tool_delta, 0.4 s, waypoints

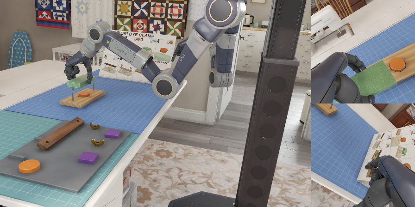R 163 271 1504, 0 100 0, -96 0 28, 72, tips 15 -12 123, 15 105 124, 6 43 75, -9 41 66, -21 39 60. L -280 306 1132, 6 98 20, 96 0 -30, 53, tips 15 -12 124, 24 -80 125, 6 -80 125, -10 -43 56, -22 -41 51. Base. Camera 435, 2 32 95, 100 -6 0

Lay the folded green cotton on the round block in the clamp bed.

R500500500500500500501t500500500i500500501m500501500l500500500 L600449534500500502485t500485498i499508499m500508498r500501500l501500500 B500500500
